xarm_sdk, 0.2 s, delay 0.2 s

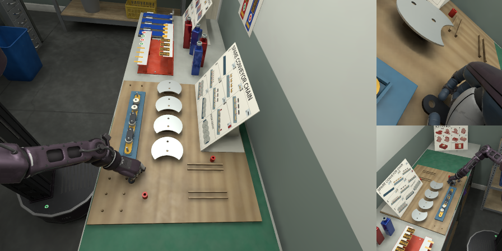R 470 -381 832, 1 5 -100, 94 -35 0, 11, tips 14 22 91, 15 54 92, 5 37 55, -8 34 50, -17 33 46. Base. Camera 500 -714 1527, 27 56 -78, 95 -31 11
arm.set_servo_cartesian([469.8, -381.1, 831.8, -179.9, -2.7, 69.7])
arm.set_gripper_position(112)
arm.move_thumb(14.3, 22.2, 90.9)
arm.move_index(14.6, 54.2, 91.8)
arm.move_middle(5.3, 36.7, 55.5)
arm.move_ring(-8.0, 33.6, 50.2)
arm.move_little(-17.3, 33.0, 45.5)
base.move(0.0, 0.0, 0.0)

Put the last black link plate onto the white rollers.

arm.set_servo_cartesian([470.4, -382.1, 845.7, -179.9, -2.7, 69.7])
arm.set_gripper_position(0)
arm.move_thumb(15.2, 29.1, 87.9)
arm.move_index(16.0, 46.1, 87.8)
arm.move_middle(5.3, 37.7, 52.6)
arm.move_ring(-8.0, 34.5, 47.4)
arm.move_little(-17.6, 34.1, 43.7)
base.move(0.1, -0.1, 0.0)
